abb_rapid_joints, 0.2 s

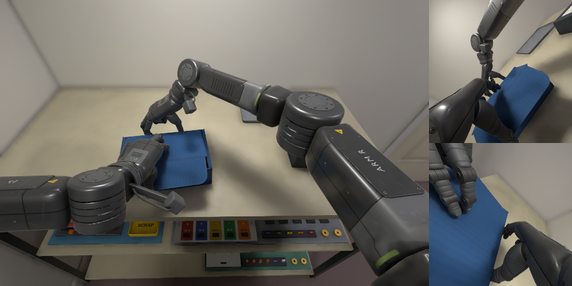R joints 88 8 -87 45 113 -62 -55, 614 21 56, 0 0 -100, 12 99 0, 80, tips 14 -1 124, 23 94 125, 6 94 125, -10 40 66, -21 39 60. L joints 89 37 -97 133 21 -79 80, 449 45 107, 36 -2 -93, -86 39 -34, 96, tips 17 17 121, 23 -106 124, 7 -106 125, -10 -40 66, -21 -39 60. Torso joints 238. Base. Head -13 42. Camera 120 -17 526, 66 -16 -73, -22 -98 2
T_ROB_R: MoveAbsJ [87.9,8.3,-87.1,45.3,112.9,-61.7,-54.6], vmax, fine, tool0;
T_ROB_R: g_MoveTo 80.2;
T_ROB_R: Set_thumb [14.3,-1.0,124.1];
T_ROB_R: Set_index [22.7,94.2,125.3];
T_ROB_R: Set_middle [6.2,94.1,125.2];
T_ROB_R: Set_ring [-9.8,40.1,66.4];
T_ROB_R: Set_little [-21.5,38.9,59.9];
T_ROB_L: MoveAbsJ [89.1,36.8,-97.1,132.8,21.3,-79.0,79.8], vmax, fine, tool0;
T_ROB_L: g_MoveTo 96.0;
T_ROB_L: Set_thumb [16.6,17.3,121.2];
T_ROB_L: Set_index [23.3,-105.8,124.3];
T_ROB_L: Set_middle [6.7,-106.5,125.0];
T_ROB_L: Set_ring [-10.2,-39.9,66.2];
T_ROB_L: Set_little [-21.3,-39.0,59.8];
Set_torso [238.4];
Set_base [0.0,0.0,0.0];
Set_head [-12.6,41.7];

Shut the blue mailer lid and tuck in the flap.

T_ROB_R: MoveAbsJ [87.9,8.3,-87.1,45.5,112.9,-61.8,-54.7], vmax, fine, tool0;
T_ROB_R: g_MoveTo 79.3;
T_ROB_R: Set_thumb [15.3,0.0,125.0];
T_ROB_R: Set_index [24.7,94.0,125.3];
T_ROB_R: Set_middle [6.2,93.9,125.2];
T_ROB_R: Set_ring [-10.6,40.2,66.4];
T_ROB_R: Set_little [-21.1,38.9,60.2];
T_ROB_L: MoveAbsJ [89.0,36.7,-97.2,132.4,20.6,-78.7,79.7], vmax, fine, tool0;
T_ROB_L: g_MoveTo 94.3;
T_ROB_L: Set_thumb [14.6,9.4,123.7];
T_ROB_L: Set_index [23.3,-105.2,124.4];
T_ROB_L: Set_middle [6.7,-106.4,125.0];
T_ROB_L: Set_ring [-10.3,-40.0,66.6];
T_ROB_L: Set_little [-21.6,-39.1,59.4];
